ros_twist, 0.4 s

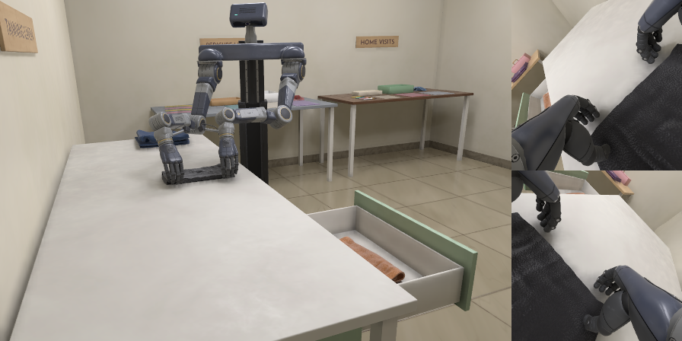R 621 -318 825, -8 -4 -100, 86 51 -9, 52, tips 15 13 124, 21 81 125, 4 80 125, -13 81 122, -27 83 109. L 563 -126 826, -8 0 -100, -99 -10 8, 53, tips 15 -13 124, 21 -81 125, 4 -81 125, -12 -81 121, -27 -83 109. Base. Camera 2148 -8 1301, -96 1 -28, 1 100 -3

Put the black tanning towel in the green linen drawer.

right_twist: {linear: {x: -0.002, y: 0.000, z: -0.007}, angular: {x: 0.00, y: 0.00, z: 0.00}}
right_gripper: {position: 0.052}
right_thumb: {thumb_x: 0.000, thumb_y: 0.000, thumb_z: 0.000}
right_index: {index_x: 0.000, index_y: 0.000, index_z: 0.000}
right_middle: {middle_x: 0.000, middle_y: 0.000, middle_z: 0.000}
right_ring: {ring_x: 0.000, ring_y: 0.000, ring_z: 0.000}
right_little: {little_x: 0.000, little_y: 0.000, little_z: 0.000}
left_twist: {linear: {x: -0.001, y: 0.001, z: -0.007}, angular: {x: 0.00, y: 0.00, z: 0.00}}
left_gripper: {position: 0.053}
left_thumb: {thumb_x: 0.000, thumb_y: 0.000, thumb_z: 0.000}
left_index: {index_x: 0.000, index_y: 0.000, index_z: 0.000}
left_middle: {middle_x: 0.000, middle_y: 0.000, middle_z: 0.000}
left_ring: {ring_x: 0.000, ring_y: 0.000, ring_z: 0.000}
left_little: {little_x: 0.000, little_y: 0.000, little_z: 0.000}
cmd_vel: {linear: {x: 0.000, y: 0.000}, angular: {z: 0.000}}
